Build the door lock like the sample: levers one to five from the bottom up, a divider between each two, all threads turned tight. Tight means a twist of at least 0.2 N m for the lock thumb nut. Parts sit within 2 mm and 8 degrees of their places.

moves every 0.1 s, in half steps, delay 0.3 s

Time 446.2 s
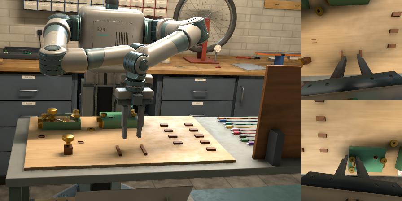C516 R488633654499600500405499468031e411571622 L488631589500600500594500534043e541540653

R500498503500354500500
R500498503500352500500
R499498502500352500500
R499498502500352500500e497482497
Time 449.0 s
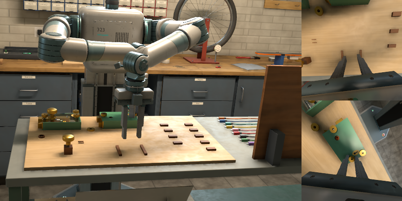C516 R487633654500600500560500580024e410560620 L488631589500600500594500534043e541540653

R501500506498646499500
R502500504500646500500
R502500504500648500500
R503500505501648498500
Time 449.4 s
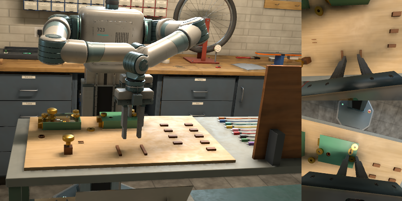C516 R487633654500600500599500512024e410562621 L488631589500600500594500534043e541540653

R503500505500648500500e502512501
R503500505500646500500
R503500505498646499500
R505500504498646499500
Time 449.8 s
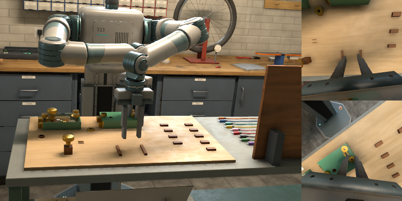C516 R487633654499600500570500428024e410564621 L488631589500600500594500534043e541540653

R505500504498646499500
R505500504498648499500
R505500504498648499500
R504500501498648499500
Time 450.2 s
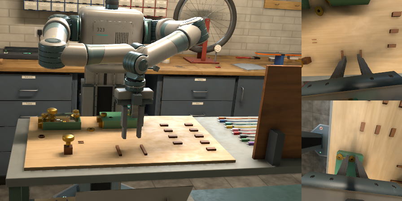C516 R487633654499600500497500400024e411566621 L488631589500600500594500534043e541540653

R504500501498646499500
R504500501498646499500
R504500501498646499500
R504500501497648500500
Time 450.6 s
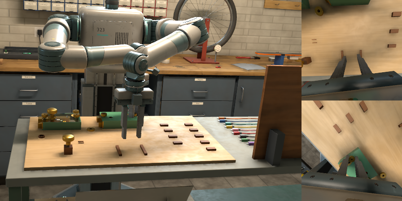C516 R487633654499600501432500427024e410569621 L488631589500600500594500534043e541540653

R503500500497648500500
R503500500497648500500
R502500501497644500500
R502500501498624499500e502514504
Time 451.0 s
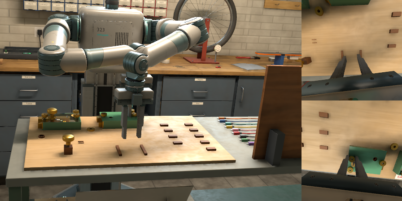C516 R487633654499600501400499499024e410573622 L488631589500600500594500534043e541540653

R502500501498598499500
R502500501498562499500
hold
hold
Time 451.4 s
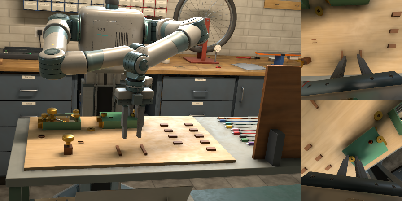C516 R487633654500600500423499564024e410575622 L488631589500600500594500534043e541540653

hold
hold
hold
R502500501500478500510
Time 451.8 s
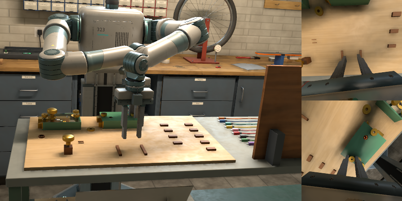C516 R487633654500600500433500574024e410576622 L488631589500600500594500534043e541540653

R502500501500452500507
R499498502500414500500
R500498503500384500500
R500498503500364500500
R500498503500356500500
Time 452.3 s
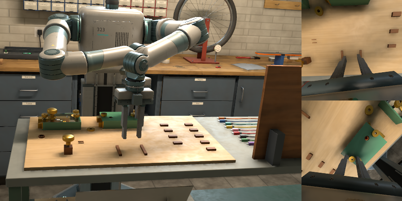C516 R488633654500600500423500564031e410575622 L488631589500600500594500534043e541540653

R499498502500354500500
R499498502500354500500
R499498502500352500500
R499498502500352500500
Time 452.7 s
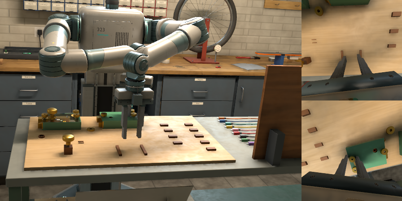C516 R488633654499600500400499497031e411572622 L488631589500600500594500534043e541540653

R500498503501352498500
R500498503501352498500
R500500503500354500500
R499500502500354500500
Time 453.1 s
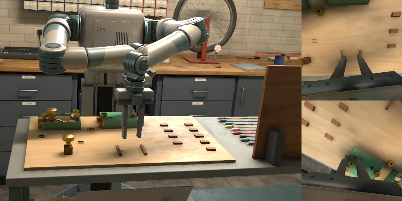C516 R488633654499600500434499425031e411569621 L488631589500600500594500534043e541540653

R499498502500352500500
R499498502500352500500
R499498502500352500500
R499498502500352500500
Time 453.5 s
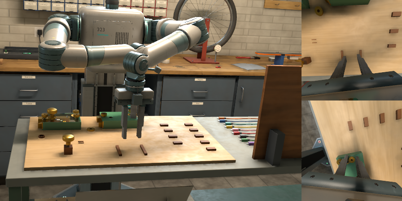C516 R488633654500600500508500400031e410566621 L488631589500600500594500534043e541540653

R500498503500352500500
R500498503500352500500
R500498503500354500500
R497498503499354502500e503484500
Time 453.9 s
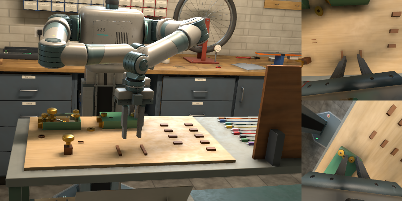C516 R488633654500600500584500446031e410564621 L488631589500600500594500534043e541540653

R499498502499354502500
R499498502500356500500
R500500503502374501500
R499500502502404501483
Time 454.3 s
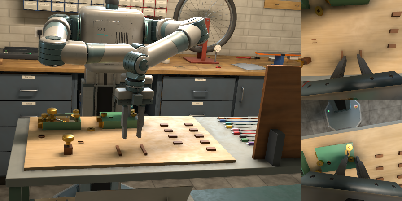C516 R488633654500600500599500514031e411561621 L488631589500600500594500534043e541540653

R499498502500460500500
R499498502500516500500
R499498502498574499500
R500500503500614500500
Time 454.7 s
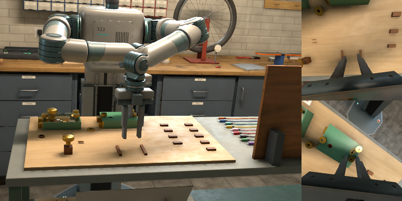C516 R488633654500600500569500572031e411560621 L488631589500600500594500534043e541540653

R500500503500638500500e502510501
R502500504500646500500
R502500504500650500500
R502500504500650500500
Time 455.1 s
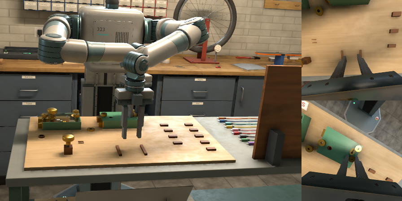C516 R487633654500600500591500541024e410561621 L488631589500600500594500534043e541540653

R502500504500650500500
R502500504500650500500
R503500503500652500500
R503500503498652499500
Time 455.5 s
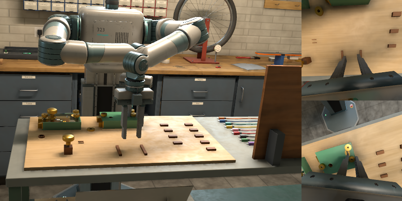C516 R487633654500600500592500461024e410563621 L488631589500600500594500534043e541540653

R503500503498652499500
R503500503498650499500
R503500503498650499500
R503500503498650499500e499516502
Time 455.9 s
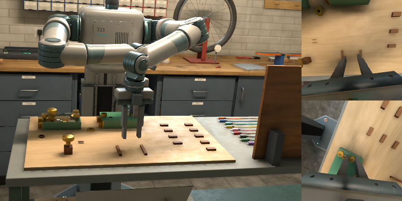C516 R487633654499600500533500406024e410566621 L488630589500600500594500534043e541540653

R503500503498652499500
R503500503498648499500
R503500503498628499500
R502500501498602499500
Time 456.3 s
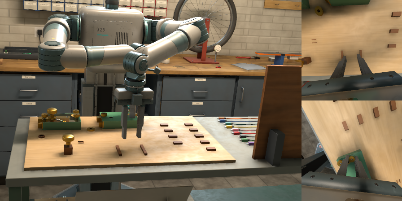C516 R487633654500600500453500412024e410568621 L488631589500600500594500534043e541540653

R502500501500564500500
R502500504500534500500
hold
R502500504
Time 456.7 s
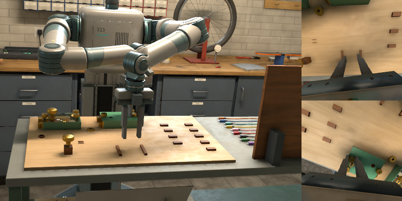C516 R487633654500600500408500461024e410571622 L488631589500600500594500534043e541540653

hold
hold
R502500504500522500500
R502500504500544500500
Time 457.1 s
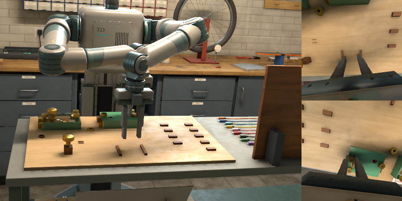C516 R487633654500600500405500470023e410571622 L488631589500600500594500534043e541540653

R502500504500562500500
R502500504500566500500
R502500504500550500500
hold
hold
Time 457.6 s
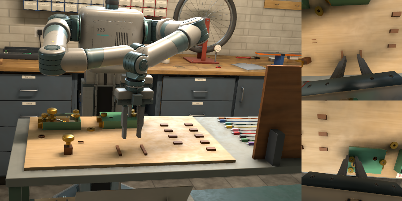C516 R487633654499600500400499491023e410572622 L488631589500600500594500534043e541540653

hold
hold
hold
R500498503500500500500
